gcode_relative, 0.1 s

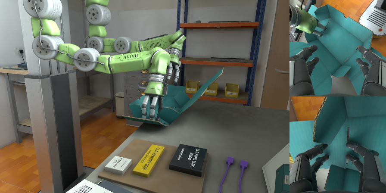R 538 -140 875, 1 -33 -94, 1 94 -33, 46, tips 19 -33 146, 18 29 145, -18 29 145, -18 -33 146. L 534 88 981, -3 -56 -83, -58 69 -44, 104, tips 18 60 147, 18 -60 147, -18 -60 147, -18 60 147. Base. Camera 806 -889 1189, -36 89 -27, 93 37 1

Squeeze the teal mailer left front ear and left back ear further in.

T1 G91 G1 X0.0 Y0.0 Z0.0 A0.0 B0.0 C0.0 S59.7
T2 G91 G1 X-0.4 Y4.1 Z2.1 A-1.0 B2.4 C3.1 S108.7
T2 M100 (middle) 0.0 -2.0 0.1
T2 M100 (ring) 0.0 1.9 0.1
